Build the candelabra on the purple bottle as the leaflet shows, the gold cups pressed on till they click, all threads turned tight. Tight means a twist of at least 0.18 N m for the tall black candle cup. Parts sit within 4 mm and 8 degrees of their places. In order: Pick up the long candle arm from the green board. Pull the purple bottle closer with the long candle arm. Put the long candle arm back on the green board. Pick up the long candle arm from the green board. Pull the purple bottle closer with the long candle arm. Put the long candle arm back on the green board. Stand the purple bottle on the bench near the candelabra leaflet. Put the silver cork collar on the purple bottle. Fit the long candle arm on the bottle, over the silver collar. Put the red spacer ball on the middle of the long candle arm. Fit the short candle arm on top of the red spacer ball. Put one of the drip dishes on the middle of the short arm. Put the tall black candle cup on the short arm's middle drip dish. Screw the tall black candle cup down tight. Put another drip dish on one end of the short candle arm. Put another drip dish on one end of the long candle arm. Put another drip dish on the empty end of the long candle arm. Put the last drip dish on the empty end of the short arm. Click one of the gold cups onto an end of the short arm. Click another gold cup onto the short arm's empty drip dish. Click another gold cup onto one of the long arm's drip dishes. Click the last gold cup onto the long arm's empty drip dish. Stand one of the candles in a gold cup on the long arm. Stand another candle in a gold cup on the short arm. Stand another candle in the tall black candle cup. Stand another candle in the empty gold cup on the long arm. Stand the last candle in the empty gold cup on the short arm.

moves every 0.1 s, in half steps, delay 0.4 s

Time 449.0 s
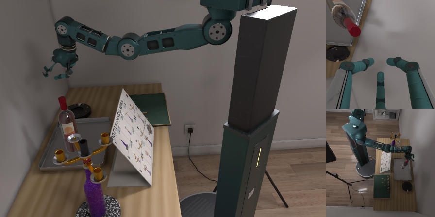C531 R377621532429570511430430490036t500473652i522513652m477513652e468587516

R557496617543454460500
R561496615538452456500
R566500613532450455500
R570504608524446454500
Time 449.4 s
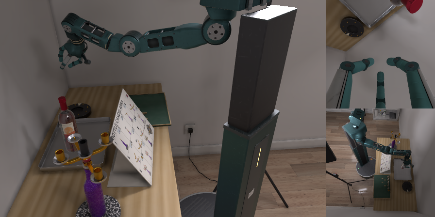C531 R384620558438576519429455446036t500473652i522513652m477513652e470587524

R574506608518444452500
R578508605512442455500
R582510603506438457500
R585514599500436460500
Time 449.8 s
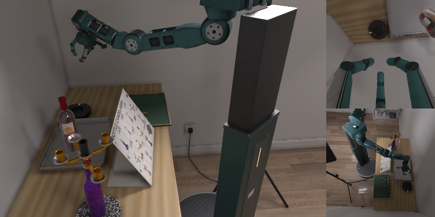C531 R397620582455587522445493417036t500473652i522513652m477513652e473589534

R585514599495438464500
R582516591491446471500
R580516583490456479500
R566516568493470487500
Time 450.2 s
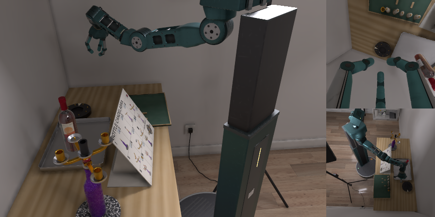C531 R414622604478596516486513402036t500473652i522513652m477513652e479590547

R553514553495484492500
R537510537498492498500
R524508524
R511504513
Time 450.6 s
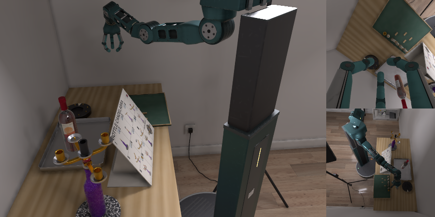C531 R431625623495600505526506404036t500473652i522513652m477513652e488586561

hold
hold
hold
R500502498
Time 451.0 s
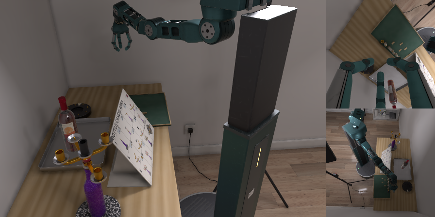C531 R440628631498600502534503406036t500473652i522513652m477513652e493584567

R500508498e500508500
R500516500e500514500
R500526500e498524502
R500534500e498534502
R500540500e500540500
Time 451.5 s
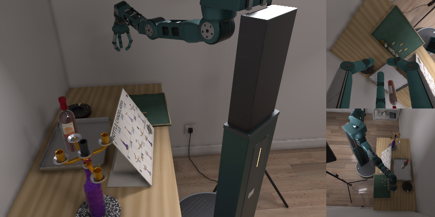C531 R441628632497600502534503406036t500473652i522513652m477513652e493584567

R500546500e500542500
R500546500e500540500
R502540500e500538500
R500532500e500534500
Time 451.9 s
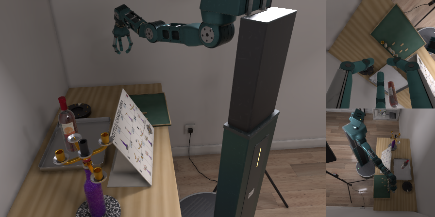C531 R441633632498600502534503406036t500473652i522513652m477513652e493589567

R500532500e498532500
R500534500e498532500
R500532500e498532500
R500534500e500534500
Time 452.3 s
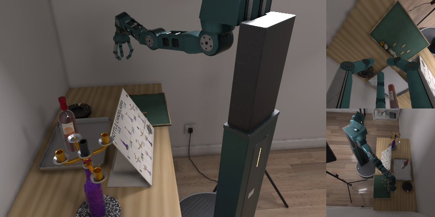C531 R441642632498600502534503406036t500473652i522513652m477513652e493597567

R500532500e498532500
R500532500e498532500
R500534500e498534500
R500534500e498534500
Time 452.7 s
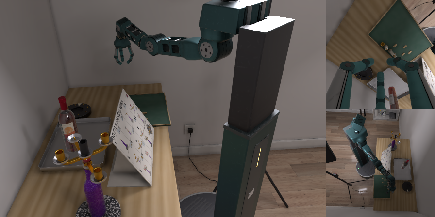C531 R441649632498600502534503406036t500473652i522513652m477513652e493604567

R500536500e500536500
R500534500e500534500
R500530500e498532500
R500534500e498536500
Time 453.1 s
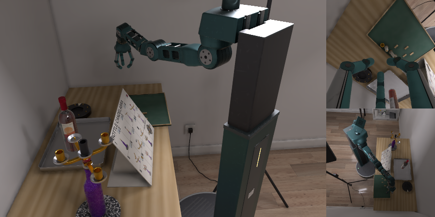C531 R441656632498600502534503406036t500473652i522513652m477513652e493611567

R502536500e498538500
R500536500e500536500
R500534500e498534500
R500536500e498534500
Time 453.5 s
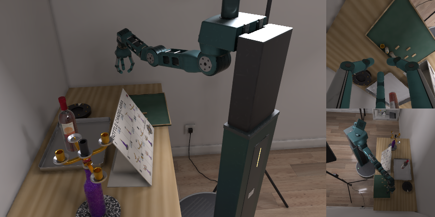C531 R441663632497600502534503406036t500473652i522513652m477513652e493618567

R500536500e498536500
R500536500e498538500
R500540500e500540500
R500536500e500536500
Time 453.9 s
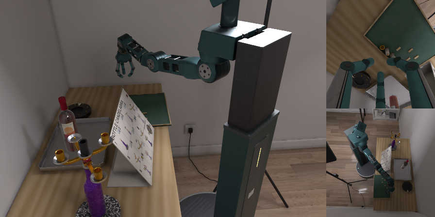C531 R441671632497600502534503406036t500473652i522513652m477513652e493625567

R502536500e500536500
R500530500e498532500
R500534500e498536500
R500542500e498542500
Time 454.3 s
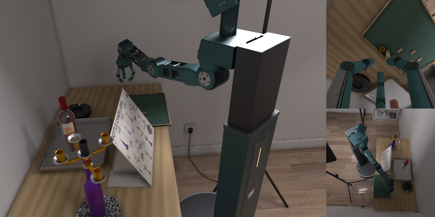C531 R441678632497600503534503406036t500473652i522513652m477513652e493633567

R500544498e498544500
R500540500e500538500
R500534500e498534500
R502536500e498536502
